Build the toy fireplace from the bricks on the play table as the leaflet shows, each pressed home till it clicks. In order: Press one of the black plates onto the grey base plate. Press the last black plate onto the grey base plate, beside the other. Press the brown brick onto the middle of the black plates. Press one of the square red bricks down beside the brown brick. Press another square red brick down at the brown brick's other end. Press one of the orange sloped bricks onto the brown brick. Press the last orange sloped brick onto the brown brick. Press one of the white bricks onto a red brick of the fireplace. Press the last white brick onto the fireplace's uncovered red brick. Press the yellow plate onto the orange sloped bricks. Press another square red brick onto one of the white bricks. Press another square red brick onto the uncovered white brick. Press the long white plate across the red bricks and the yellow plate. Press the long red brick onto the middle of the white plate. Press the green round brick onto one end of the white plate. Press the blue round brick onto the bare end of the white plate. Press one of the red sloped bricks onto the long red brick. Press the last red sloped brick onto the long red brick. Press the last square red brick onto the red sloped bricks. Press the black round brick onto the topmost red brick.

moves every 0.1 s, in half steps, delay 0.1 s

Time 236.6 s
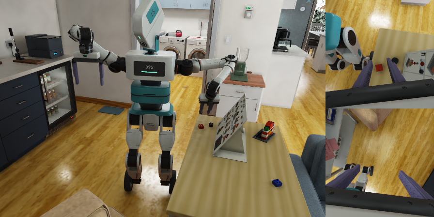C525 R405610562500600500400500506128e372550629 L580680622493588546600503508047e623593652

L488576493505490496500
L495552497502494497500
L499526497
L501508498
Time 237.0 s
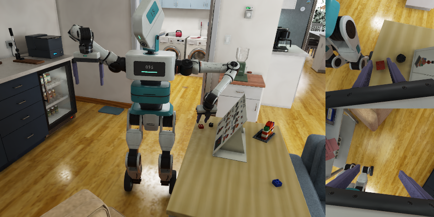C525 R406610562500600500400500506128e372550629 L578695620493586550599500515047e624602638

hold
hold
L500518500
L498536499500498500491
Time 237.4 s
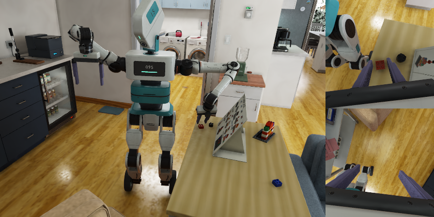C525 R405610562500600500400500506128e372550629 L578696620493587549599500515047e624601639

L498536499
L501524498
L500510500
hold
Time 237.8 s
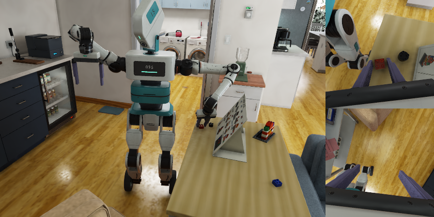C525 R406610562500600500400500506128e372550629 L578702620492587550599500516038e624604635

L500500500
L500500500500500500462
hold
hold
